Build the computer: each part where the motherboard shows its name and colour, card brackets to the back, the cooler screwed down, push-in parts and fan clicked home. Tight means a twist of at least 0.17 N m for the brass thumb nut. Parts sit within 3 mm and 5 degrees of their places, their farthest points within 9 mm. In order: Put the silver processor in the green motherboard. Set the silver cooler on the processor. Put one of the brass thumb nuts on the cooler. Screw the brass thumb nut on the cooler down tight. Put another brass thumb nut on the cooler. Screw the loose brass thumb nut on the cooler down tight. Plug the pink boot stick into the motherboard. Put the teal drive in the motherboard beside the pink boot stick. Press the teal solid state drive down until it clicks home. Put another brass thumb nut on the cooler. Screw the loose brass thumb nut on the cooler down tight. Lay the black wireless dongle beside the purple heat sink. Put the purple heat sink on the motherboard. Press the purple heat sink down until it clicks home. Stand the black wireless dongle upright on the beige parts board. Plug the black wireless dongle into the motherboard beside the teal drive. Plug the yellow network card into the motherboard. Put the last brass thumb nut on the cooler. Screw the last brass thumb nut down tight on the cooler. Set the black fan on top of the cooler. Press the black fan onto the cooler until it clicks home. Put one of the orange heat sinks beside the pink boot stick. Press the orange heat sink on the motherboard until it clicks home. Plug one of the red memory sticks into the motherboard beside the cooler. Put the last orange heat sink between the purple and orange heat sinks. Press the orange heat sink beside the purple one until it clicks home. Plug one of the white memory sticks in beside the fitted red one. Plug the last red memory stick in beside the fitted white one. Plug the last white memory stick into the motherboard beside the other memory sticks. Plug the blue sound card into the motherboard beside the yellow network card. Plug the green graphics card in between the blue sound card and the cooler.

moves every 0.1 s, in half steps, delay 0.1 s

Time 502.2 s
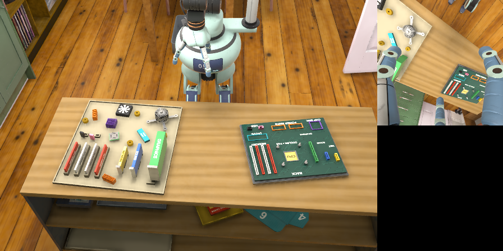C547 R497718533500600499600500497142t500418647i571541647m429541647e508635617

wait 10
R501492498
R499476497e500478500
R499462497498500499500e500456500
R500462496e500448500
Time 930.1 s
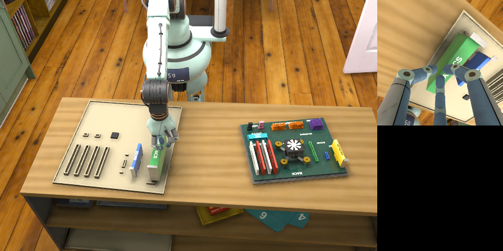C547 R462759469499600499400499508013t500485647i513508647m488507647e467662549

R397512498500506500500
R418530500500504500500
R446540500500504500500
R472538500
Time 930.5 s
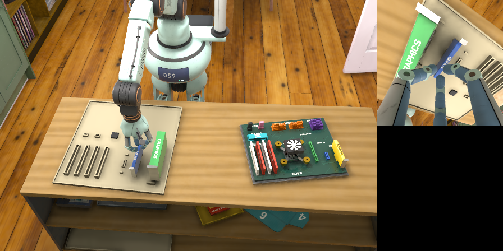C547 R440762469500600499401500513013t500485647i513508647m488507647e456667548

R489528500
R497516501
hold
hold
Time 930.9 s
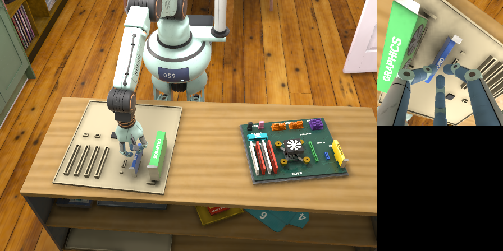C547 R437768469500600499401500513013t500485647i513508647m488507647e455669547

hold
R502504501t500491500i508504500m492505500
R500510500
R500518500
R500522500499500502500m496502500
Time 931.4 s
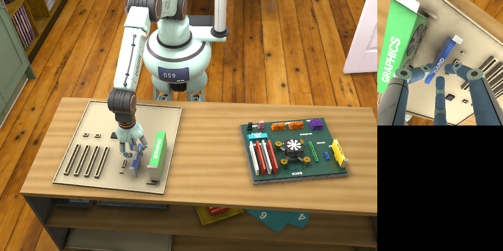C547 R437769469500600499401500513024t500479647i517510646m483510647e455669546

R500526500
R500524500
R500520500
R500512500
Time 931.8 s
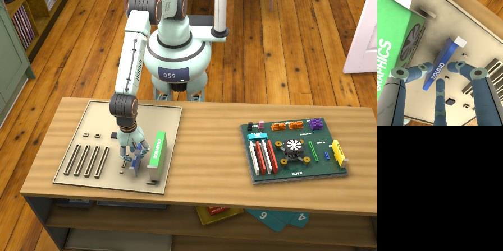C547 R437774469499600499401499513031t500476647i520512647m479512647e455671545

R500506500
hold
hold
hold
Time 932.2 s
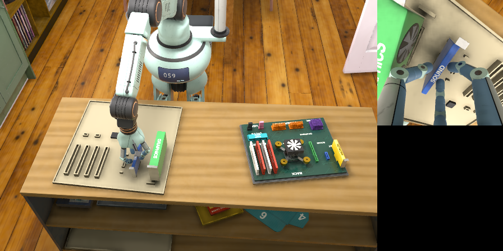C547 R437775469499600499401499513031t500476647i520512647m479512647e454672545

Rt500505500i496497500m504497500
hold
Rt500505500i496497500m504497500
Rt500505500i495498500m505498500
Rt500505500i495498500m504498500
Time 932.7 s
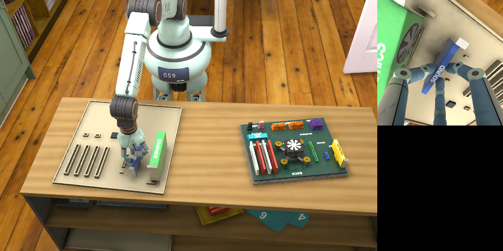C547 R437775469499600499401499513022t500481647i517509647m483510647e454672545

Rt500505500i495498500m505498500
Rt500499500i495497500m502498500
Rt500499499i495496499m500499499
Ri494495499
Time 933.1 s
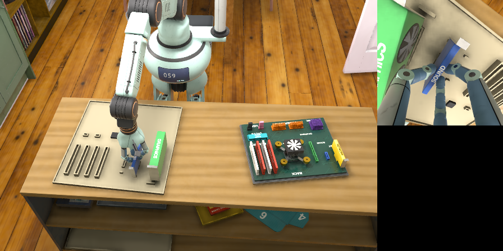C547 R437775469499600499401499513017t500483648i513508648m486509647e454672545

Ri494496499
Rt500510496i489493494m511494495
Rt500527484i471482474m531482477
Rt500540470i461475452m542476456
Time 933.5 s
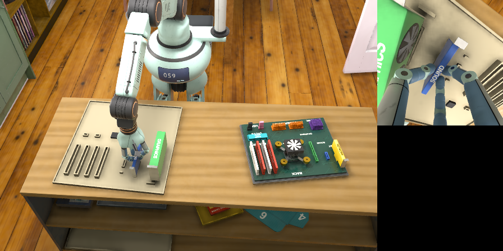C547 R437775469499600499401499513010t500483647i507506647m489507645e454672545

Rt500542465i462474448m538476454
R500494500t500541466i463474451m538476453
R500484500t500539468i462474448
R502464501
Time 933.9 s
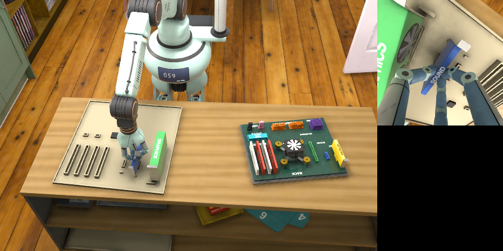C547 R437775469499600499401499513004t500485645i504507644m494507643e454672545

R502442501
R508422501i463474449
R522404500
R540406501502498501500
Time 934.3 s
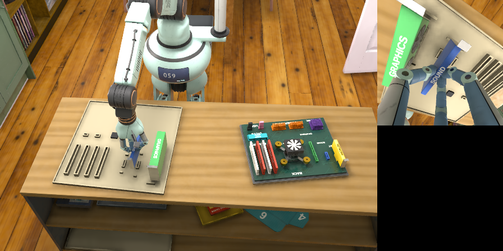C547 R439761469499600499401499513004t500485645i504507644m494507643e456666548

R561420505502494501500
R581444506501494498500
R597466506501494498500
R605484507500494500500
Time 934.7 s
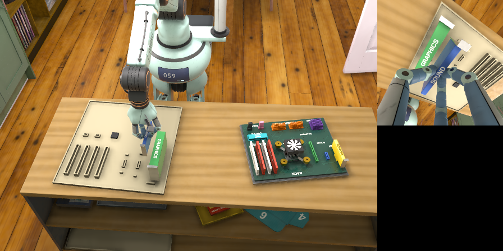C547 R453745470499600499400499510004t500485645i504507644m494507643e462658553

R611496507500494500500
R613500508500494500500
R613500508500494500500
R613498508501494498500
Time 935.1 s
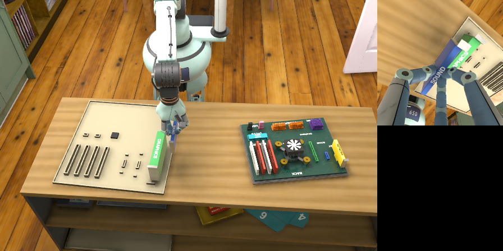C547 R478744472498600499400499505004t500485645i504507644m494507643e473655555

R609500507501494498500
R611500507501494498500
R613500508500494500500
R613500508500494500500
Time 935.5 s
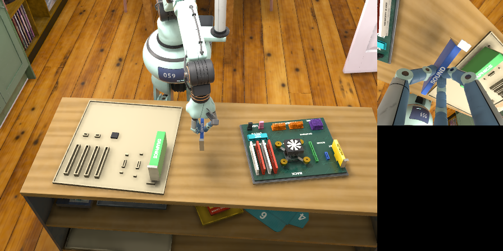C547 R502744473499600499400499501004t500485645i504507644m494507643e484656555

R611500507501494498500
R611500507501494498500
R613500508500494500500
R611502507500494500500
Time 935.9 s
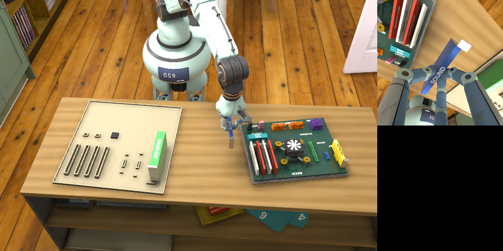C547 R527744474499600499400499496004t500485645i504507644m494507643e496661554

R611506507499494497500
R601512506499494497500
R584520505500496500500
R559526504
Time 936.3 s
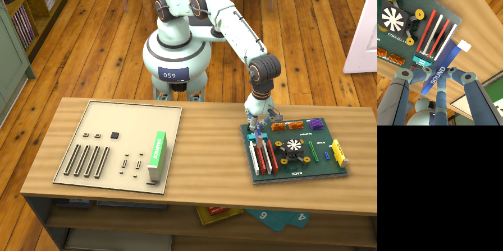C547 R550746476499600499400499492004t500485645i504507644m494507643e508670553

R530524501
R511516500
R502506501
R500502500
